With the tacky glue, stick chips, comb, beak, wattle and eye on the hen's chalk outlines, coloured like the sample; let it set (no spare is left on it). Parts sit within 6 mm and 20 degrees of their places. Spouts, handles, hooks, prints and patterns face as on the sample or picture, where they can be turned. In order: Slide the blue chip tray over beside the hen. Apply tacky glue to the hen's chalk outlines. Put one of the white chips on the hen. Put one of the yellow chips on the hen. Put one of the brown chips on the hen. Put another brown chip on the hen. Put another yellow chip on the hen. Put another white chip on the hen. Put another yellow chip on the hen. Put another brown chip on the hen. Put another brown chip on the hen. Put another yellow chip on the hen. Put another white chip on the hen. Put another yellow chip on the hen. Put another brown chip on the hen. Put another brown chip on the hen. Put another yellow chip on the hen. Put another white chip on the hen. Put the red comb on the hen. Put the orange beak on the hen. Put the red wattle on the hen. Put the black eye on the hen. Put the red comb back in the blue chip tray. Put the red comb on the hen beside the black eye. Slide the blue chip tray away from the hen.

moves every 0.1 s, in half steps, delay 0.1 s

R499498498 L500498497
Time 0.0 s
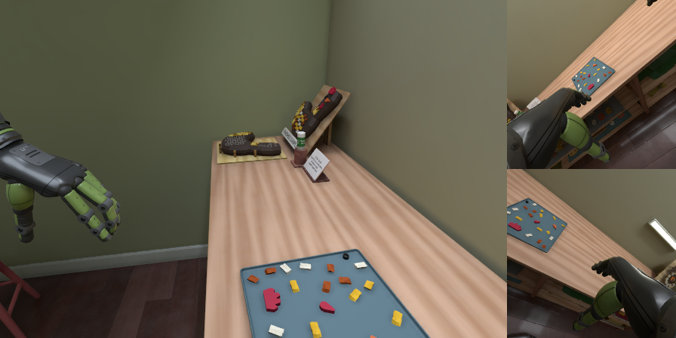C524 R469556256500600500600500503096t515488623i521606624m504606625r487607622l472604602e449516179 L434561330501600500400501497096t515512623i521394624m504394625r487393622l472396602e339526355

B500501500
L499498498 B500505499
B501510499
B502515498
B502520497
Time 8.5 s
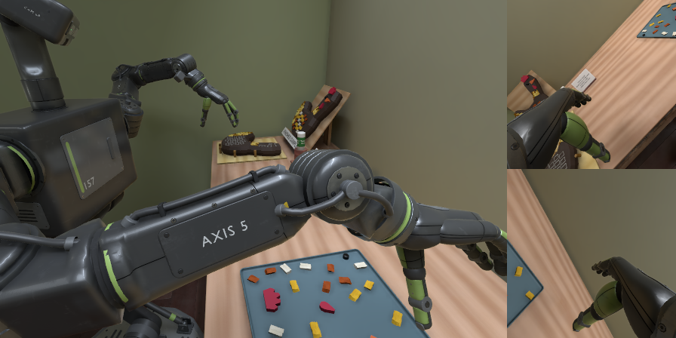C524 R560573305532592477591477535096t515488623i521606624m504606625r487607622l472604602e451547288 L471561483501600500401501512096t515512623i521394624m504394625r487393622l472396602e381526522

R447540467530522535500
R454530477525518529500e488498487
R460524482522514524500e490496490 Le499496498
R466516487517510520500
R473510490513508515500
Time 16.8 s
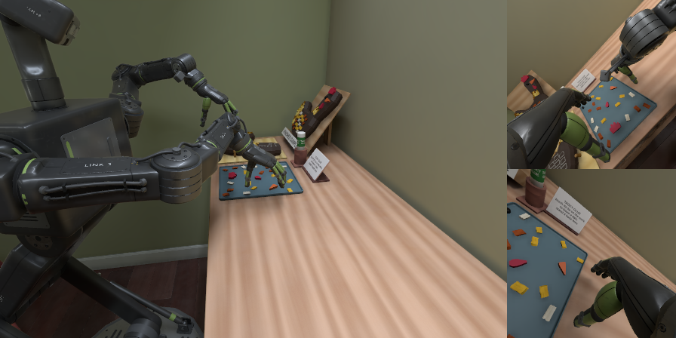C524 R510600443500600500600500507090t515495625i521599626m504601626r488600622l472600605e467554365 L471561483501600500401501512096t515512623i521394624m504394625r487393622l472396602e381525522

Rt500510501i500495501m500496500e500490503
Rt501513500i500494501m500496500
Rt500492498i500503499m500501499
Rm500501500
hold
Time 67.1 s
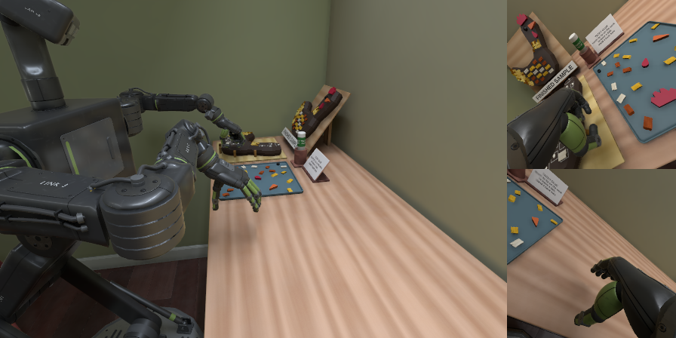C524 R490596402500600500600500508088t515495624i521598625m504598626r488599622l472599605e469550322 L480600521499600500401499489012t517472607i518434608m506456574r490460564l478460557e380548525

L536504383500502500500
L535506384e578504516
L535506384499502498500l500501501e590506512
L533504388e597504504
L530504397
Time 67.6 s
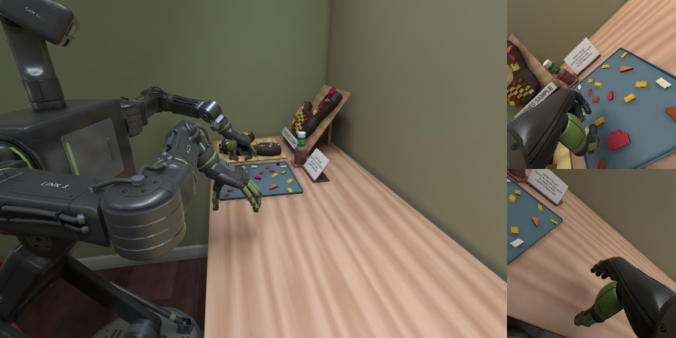C524 R490596402500600500600500508088t515495624i521598625m504598626r488599622l472599605e469551322 L490602490499600501400499491012t517472607i518434608m506456574r490460566l479461559e400548529

L525502415
L520502432500502500500
L511500453
L505498472
L501498487
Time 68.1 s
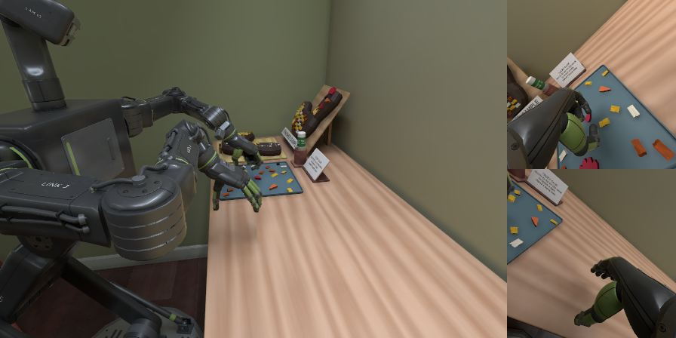C524 R491596402500600500600500508088t515495624i521598625m504598626r488599622l472599605e469550322 L496603471499600501400499492012t517472607i518434608m506456574r490460566l478461559e422548527

L499498496
hold
hold
L500514500499502498500
L501532502499504498500
L501544504500506500500
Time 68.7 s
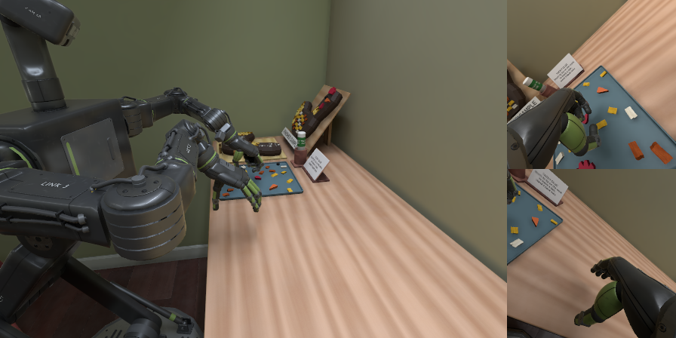C524 R490596402500600500600500508088t515495624i521598625m504598626r488599622l472599605e469550322 L497607470500600500400500493012t517472607i518434608m506456574r490460566l478461559e423549527

L501548504500506500500
L501538502
L499526498499502498500
L498514497
L497508500t500495500i500505500
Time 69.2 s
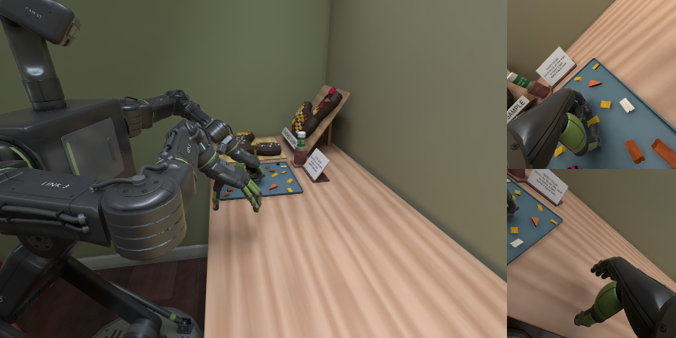C524 R491596402500600500600500508088t515495624i521598625m504598626r488599622l472599605e469550322 L498616471500600499400500497012t517472607i518434608m506456574r490460566l478461559e424550527

hold
Li500505500
Li500505500
Li500505500
Lt500503499i500501500
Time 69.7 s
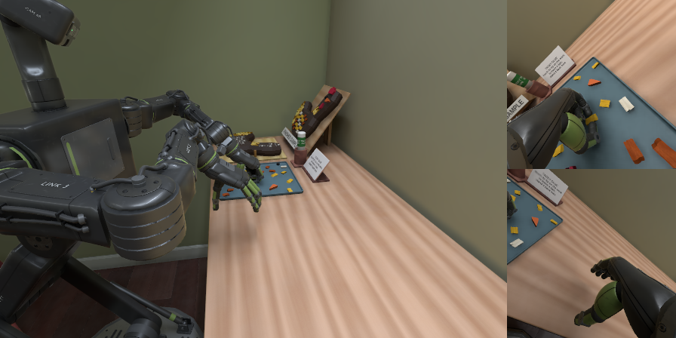C524 R490596402500600500600500508088t515495624i521598625m504598626r488599622l472599605e469550322 L498617471500600499400500496004t517467607i518441608m506456574r490460566l478461559e424550527

Lt501499498i501501499m500500499r500500498l501500499
Lt501498498i501502498m500500497r500500497l501500497
L498496497t501496498i501504498
L497484500t500497499m500500497r500500497l501500497
L497474507m500500497r500500497l501499498
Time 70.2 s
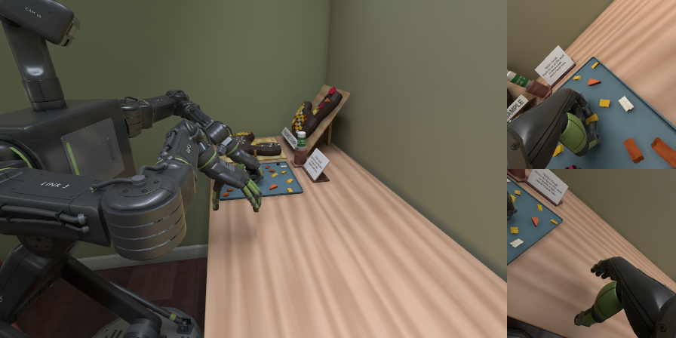C524 R491596402500600500600500508088t515495624i521598625m504598626r488599622l472599605e469550322 L498616471500600499400500496003t518467605i519441607m507456571r490460563l479461556e424550527

L491472531502498499500m500500497l500499498
L482472557m500500497r500500497l500499498
L473472583500498500500m500500497
L469470601498496501500e400490508
L467468608m500499498r500499498l500499499e402498501
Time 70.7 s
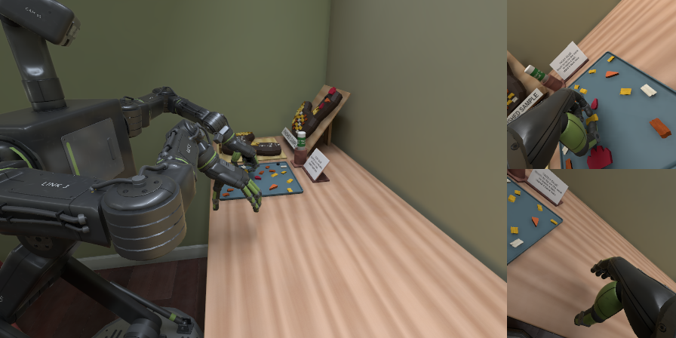C524 R490596402500600500600500508088t515495624i521598625m504598626r488599622l472599605e469551322 L492608489500600499400500494003t518466606i519441608m507456566r490460559l479460553e405547529

L468468607500496500500e408498492
L468468607e425494488
L468470609501496502500i500504498m500500499r500499499e435498488
L468472609
L468476609501498502500
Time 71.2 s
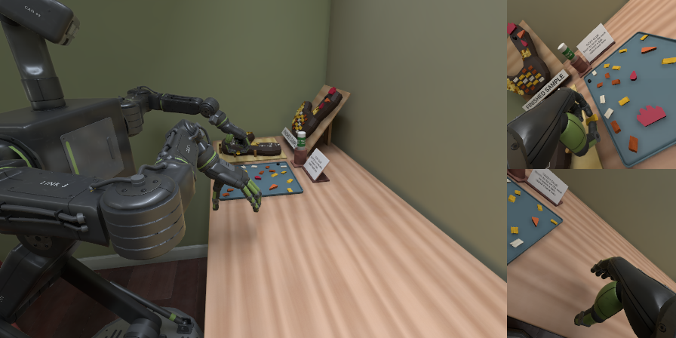C524 R490596402500600500600500508088t515495624i521598625m504598626r488599622l472599605e469550322 L484600519500600499400500491004t518466606i518441608m507455564r490459558l478459552e385546526

L468484609503496500500
L468492609e481506494
L469496604501498502500e490514497
L472498594501498502500
L477500578501498502500
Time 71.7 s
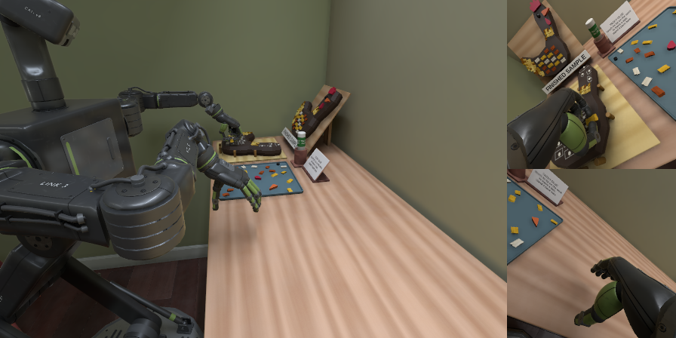C524 R490596402500600500600500508088t515495624i521598625m504598626r488599622l472599605e469550322 L476598546500600499401500489004t518466606i518441608m507455564r490458558l478459552e380547525

L482502560502498499500
L488504538
L494504522
L499502508501500502500
hold
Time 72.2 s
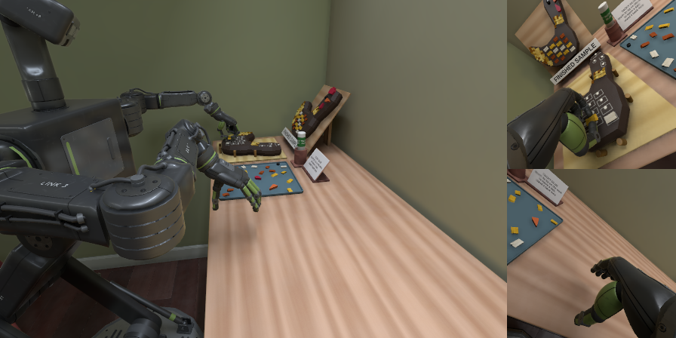C524 R490596402500600500600500508088t515495624i521598625m504598626r488599622l472599605e469550322 L472600559501600500401501488004t518466606i518441608m507455564r490458558l478459552e381549525

hold
hold
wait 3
L498506497
L497514495500498500500
L497514495
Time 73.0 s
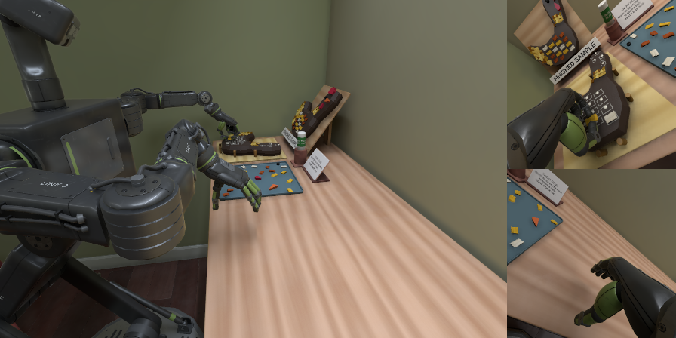C524 R490596402500600500600500508088t515495624i521598625m504598626r488599622l472599605e469550322 L472601559500600500401500487004t518466606i518441608m507455564r490458558l478459552e381549525

L498510497
L499508498
L499506498
hold
hold
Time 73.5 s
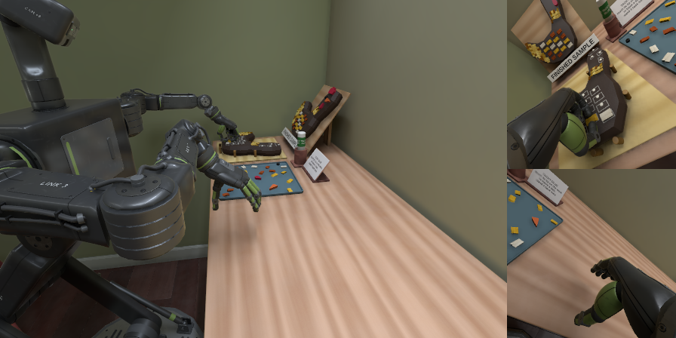C524 R490596402500600500600500508088t515495624i521598625m504598626r488599622l472599605e469550322 L472604559500600500401500487004t518466606i518441607m507455564r490458558l478459552e381549525

hold
Lt499498499i501503499r500499500
Lt500499500i500501500r500499500
L499498498t500501500i500499500r500501500
Lt500503500i499497500r500501500
L500500497
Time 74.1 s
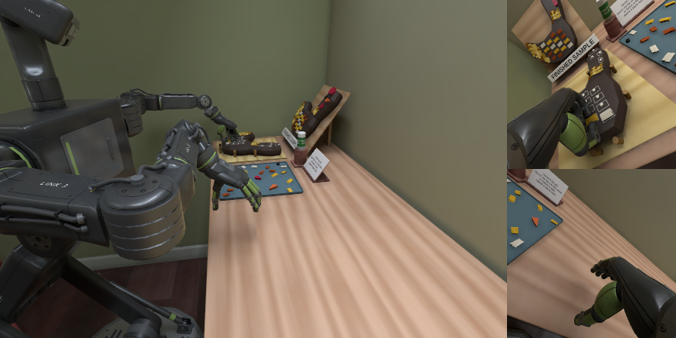C524 R490596402500600500600500508088t515495624i521598625m504598626r488599622l472599605e469550322 L472604559500600500401500487005t518467606i518440607m507455564r490459558l478459552e381549525

Li500498500
L500496497
L501482494500502500500t500499500
L507470485t500501500i499497501m500500501
L519472462500508500500m500501505r500500502l500501502
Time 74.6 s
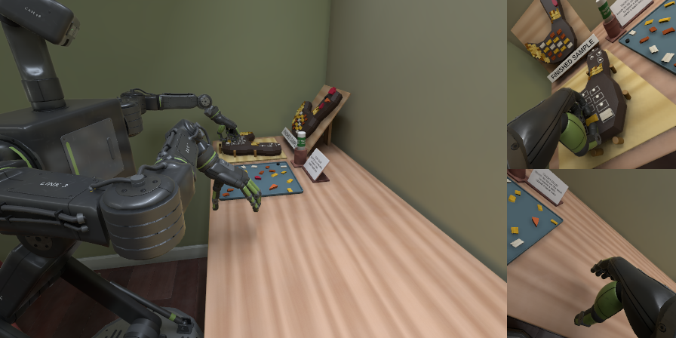C524 R490596402500600500600500508088t515495624i521598625m504598626r488599622l472599605e469550322 L472602558500600500401500487008t518469606i518438607m507455564r490459558l478459552e381548525

L533480437500516500500m500501507r500499504
L550490412500522500500m500501507r500501506l500502506e526504506
L560496395500526500500m500500505r500500504
L562500387500528500500
L560504385500528500500r500500502l501500502
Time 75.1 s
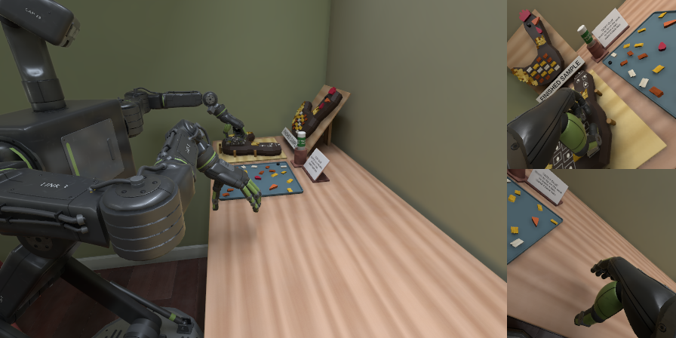C524 R490596402500600500600500508088t515495624i521598625m504598626r488599622l472599605e469551322 L484599537500600500400500506010t518470606i518436608m507457573r490459563l478461558e389548527

L562506387499528498500m500500501
L560508388499526498500
L558508392500526500500r500501501
L555508399500526500500
L545506416499520498500
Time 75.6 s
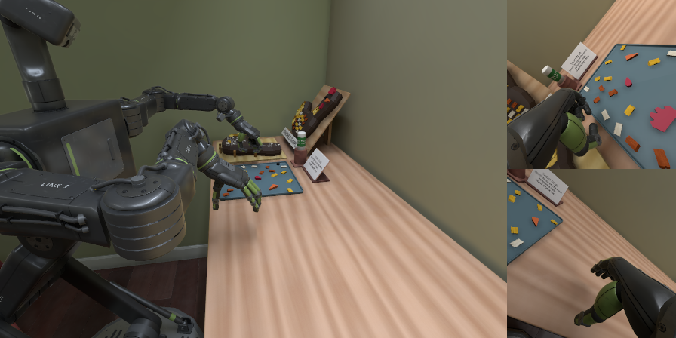C524 R490596402500600500600500508088t515495624i521598625m504598626r488599622l472599605e469551322 L500601509500600500404500529010t518470606i518436608m507457574r490460565l479461560e404548529

L534502434499516498500
L522500455500510500500
L512500472500506500500
hold
L499498496
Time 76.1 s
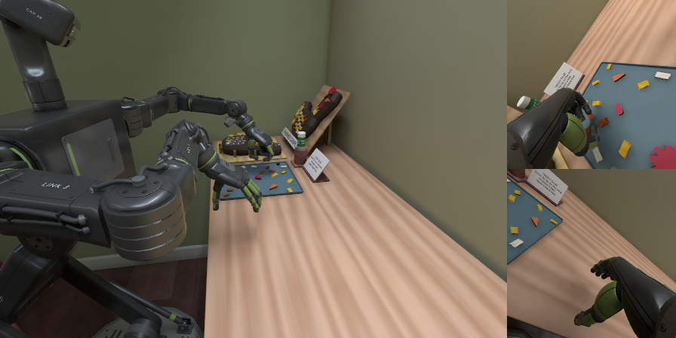C524 R491596402500600500600500508088t515495624i521598625m504598626r488599622l472599605e469551322 L509603493499600500409500541010t518470606i518436608m507457574r491460566l479461560e417548528

hold
hold
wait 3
L498514501502498499500
L498532501502496499500
L500544500500496500500
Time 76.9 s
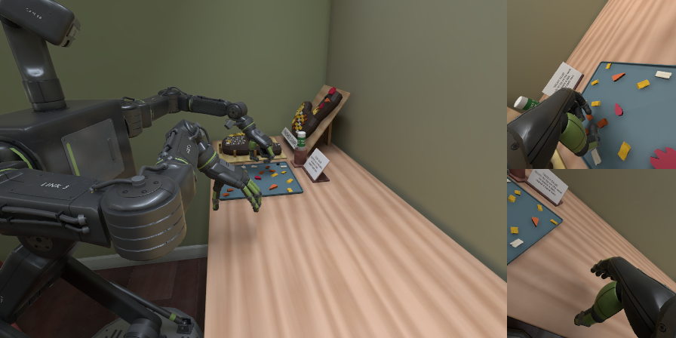C524 R490596402500600500600500508088t515495624i521598625m504598626r488599622l472599605e469551322 L509607493500600500408500540010t518470606i518436608m507457574r490460566l479461560e418549528

L500546500500496500500
L499538498
L499526498
L499514498
L498508497t500495500i501505500
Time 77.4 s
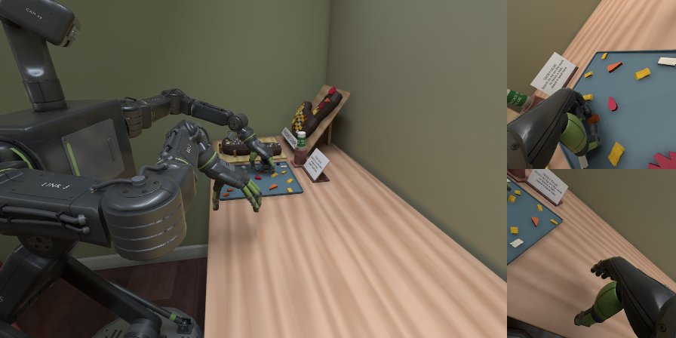C524 R490596402500600500600500508088t515495624i521598625m504598626r488599622l472599605e469551322 L510616494500600500408499538010t518470606i518436608m507457574r491460566l479461560e419549528

hold
L496502498500498500500
Li500504500
Lt500502500i500501500
Lt500499499i500503499m500500497r500499498l500500498
L496498501r500500497
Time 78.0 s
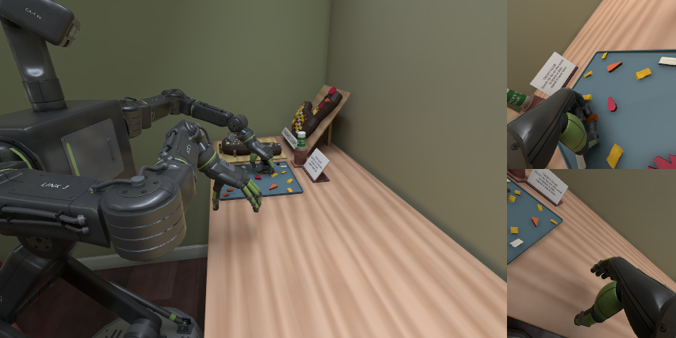C524 R490596402500600500600500508088t515495624i521598625m504598626r488599622l472599605e469551322 L510616493501600500407501538004t518467606i518440607m507457574r491460566l479461560e420549528

L495486503t500496498i500503499m500500497l501500497
L491472509i500504499m500500497r500500497
L481462531500494500500i501504499m500500497r500500497l501500497
L465458557500488500500t500497499m500500497
L453452578500482500500m500500497r499500497l500500498
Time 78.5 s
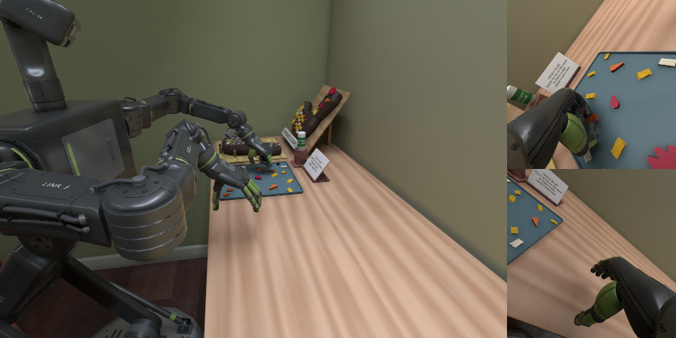C524 R491596402500600500600500508088t515495624i521598625m504598626r488599622l472599605e469551322 L507611499500600500406500535003t518466606i518441608m507456569r491460561l480461555e412548529

L446448593500480500500m500500497l500499498
L443450600500480500500
Re498500504 L443456600500480500500m500499498r500499499e430512496
L442472601501478502500l500499499e439516494
L440486605501478502500e448508493
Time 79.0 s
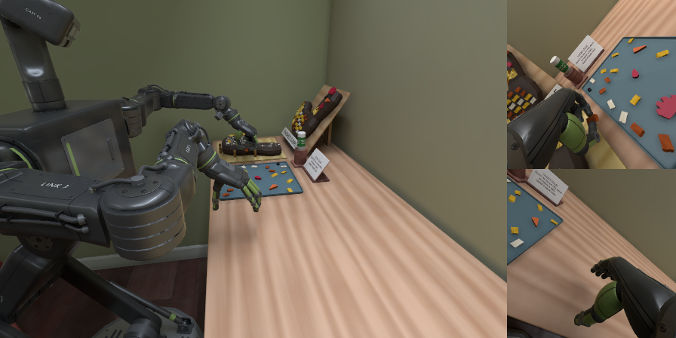C524 R490596402500600500600500508088t515495624i521598625m504598626r488599622l472599605e469551322 L492599525501600500401501517003t518466606i519441608m507456565r490460559l479460553e392548528

L439494608501478502500r500499499e455504488
L438496606500478500500
L442498601500480500500
L446498593503482500500
L456498579503484500500
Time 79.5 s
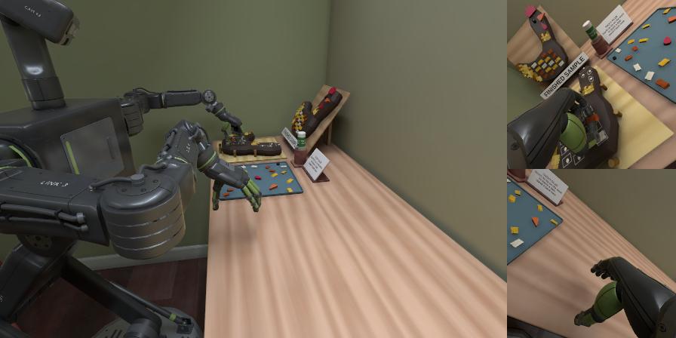C524 R490596402500600500600500508088t515495624i521598625m504598626r488599622l472599605e469550322 L475598554500600499400500497003t518466606i519441608m507455564r490459558l479459553e383549526

L464500560501486502500
L478502538500492500500
L488504521502496499500
L494502509
L497500500501498502500
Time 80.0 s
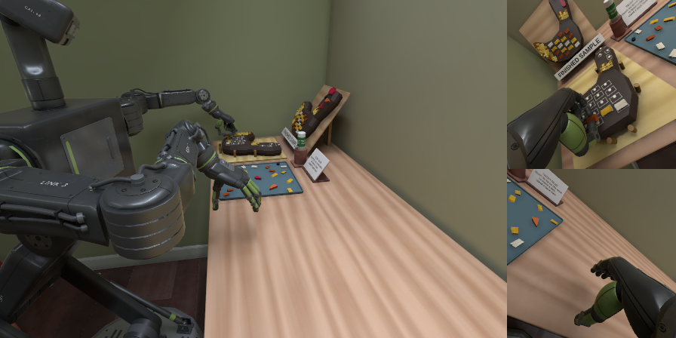C524 R490596402500600500600500508088t515495624i521598625m504598626r488599622l472599605e469550322 L468599567501600500401501488003t518466606i519441608m507455564r490459558l479459553e382549525

hold
hold
hold
hold
L502510499
L502522499
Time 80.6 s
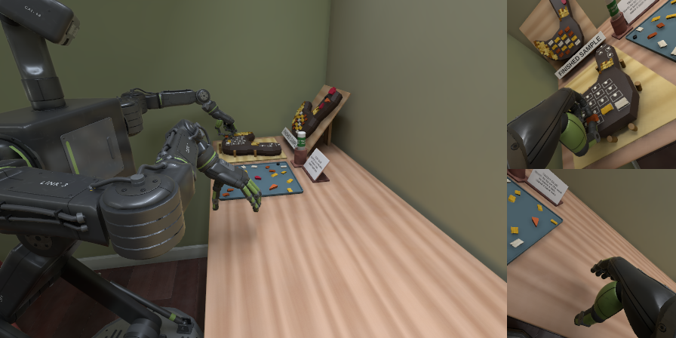C524 R490596402500600500600500508088t515495624i521598625m504598626r488599622l472599605e469550322 L468599567500600500401500487003t518466606i519441608m507455564r490459558l479459553e382549525

L502520499
L500510497t500498499i500503498r500499500
L500502497t500499500i500501500
Lt500501500i500499500r500501500
L499500498t500503500i500497500r500501500
